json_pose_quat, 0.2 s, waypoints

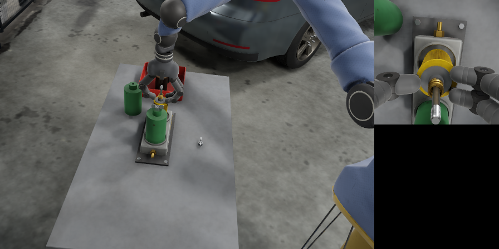R 525 -738 136, 0 -1 -100, -90 43 -1, 34, tips 0 -31 159, 15 25 160, -15 27 160. Base. Camera 926 240 928, -36 -67 -65, -91 39 10
{"arm": {"position": [0.525, -0.738, 0.136], "rotation": [0.002, 0.532, -0.847, 0.005], "gripper": 0.034, "thumb": [0.000, -0.031, 0.159], "index": [0.015, 0.025, 0.160], "middle": [-0.015, 0.027, 0.160]}, "base": [0.000, 0.000, 0.000]}

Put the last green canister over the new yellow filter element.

{"arm": {"position": [0.525, -0.738, 0.151], "gripper": 0.041, "thumb": [0.000, -0.033, 0.159], "index": [0.015, 0.031, 0.160], "middle": [-0.015, 0.031, 0.160]}}
